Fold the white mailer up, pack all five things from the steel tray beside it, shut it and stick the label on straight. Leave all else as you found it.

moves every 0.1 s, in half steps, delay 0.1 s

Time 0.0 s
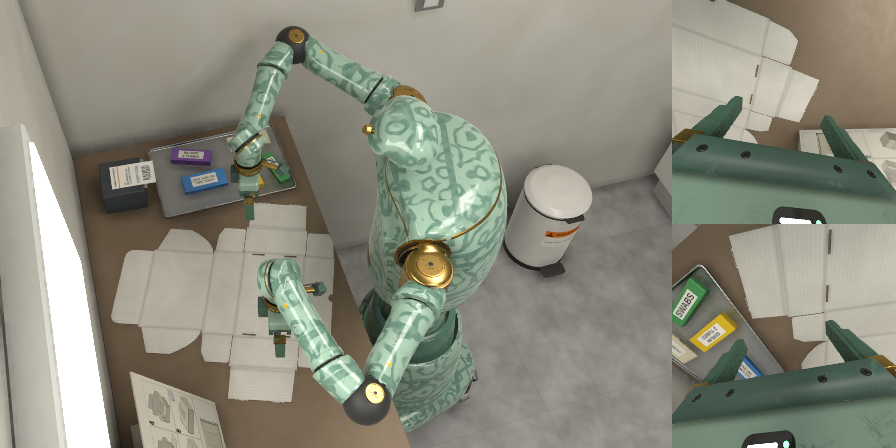C554 R465898554501600500506500400110e489824619 L488881452501600500506500400110e531842397

hold
R502494501 L502494501
R502480501e504484500 L502480501e506472501
R502462501e510468498 L502462501e511448501
R503448499499500502500e513456497 L504448500499500502500e512438504
R504444500e513454497 L504444500e512440504
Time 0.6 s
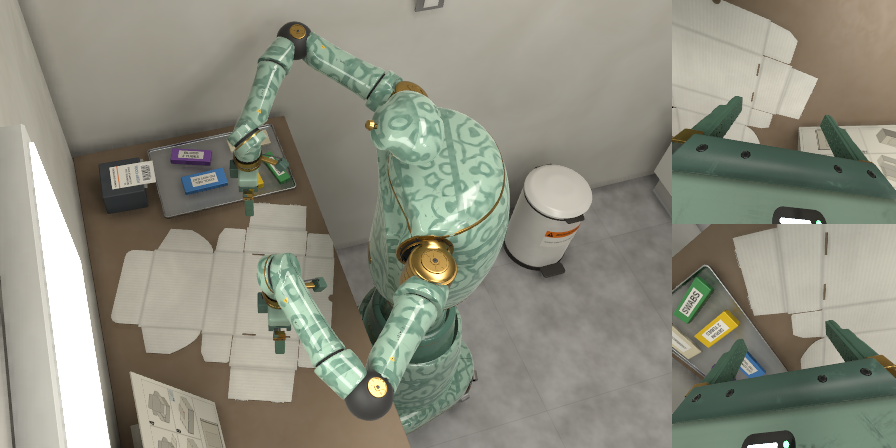C554 R465892554501600500506500400110e490820619 L488876452501600500506500400110e532836397

R500446500e513452497 L500446500e509440504
R500450500e512454495 L500450500e509444504
R500462500e507462495 L500460500e507454504
R500462500e507464495 L500462500e507454504
R500462500e507462495 L500462500e507452504
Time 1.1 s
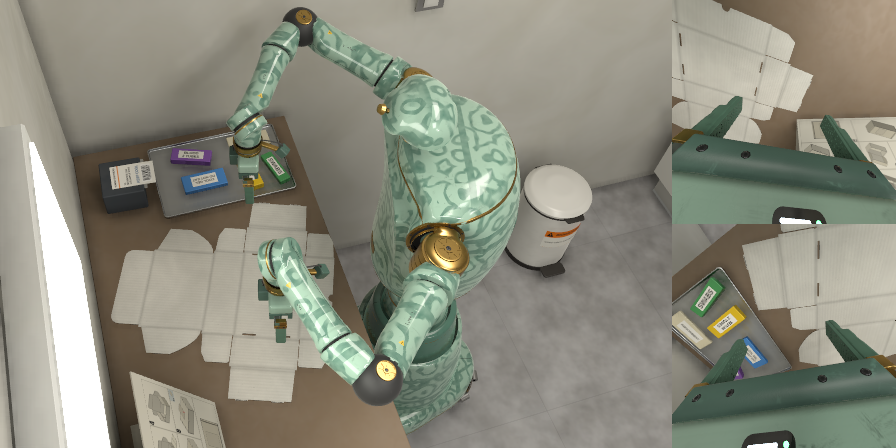C554 R465880554501600500505500400110e493809619 L489863452501600500506500400110e535822398

R502468501e504468496 L500468500e507456504
R500482500e504478497 L500482500e504468500
Le502484501
R500502500501500498500 L500500500501500498500
hold
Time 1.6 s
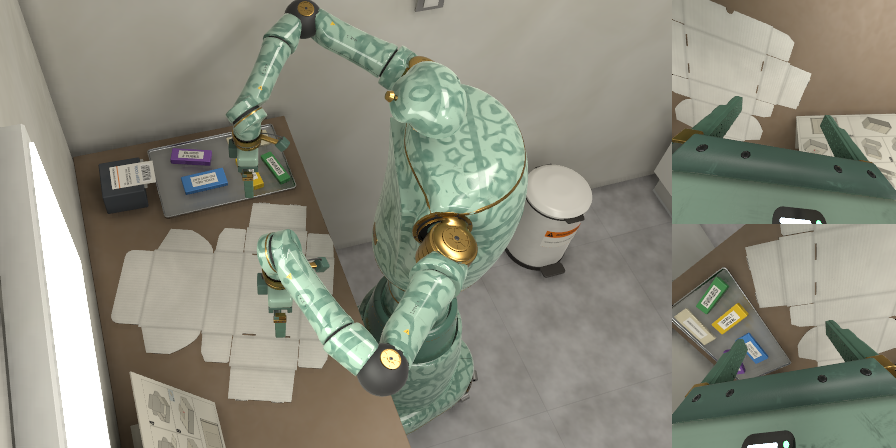C554 R465875554501600500506500400110e494802618 L488858452501600500506500400110e536813399

hold
R504498502498502499500 L502498501
R512502504488510492500 L501502503500506500500
R519508507478522482500 L497508505500512500500
R525512513465536471500 L494512508500518500500
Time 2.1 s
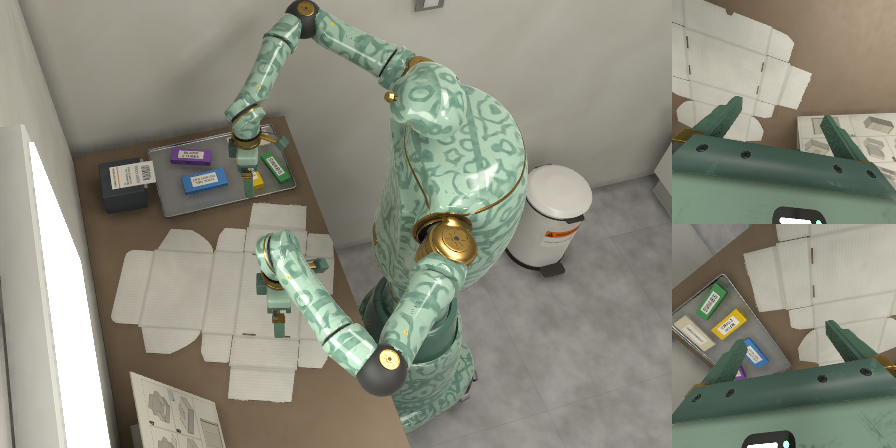C554 R466875554505600495501495400110e494803619 L488859452501600500503500400110e535813399

R530512515456548462500 L492514507498522499500
R530508517451556460500 L492516507498526499500
R522502513451560460500 L491518509497528501460
R513498509453562463500 L491518509497526501460
R504496504455564464460 L492518507498526499460
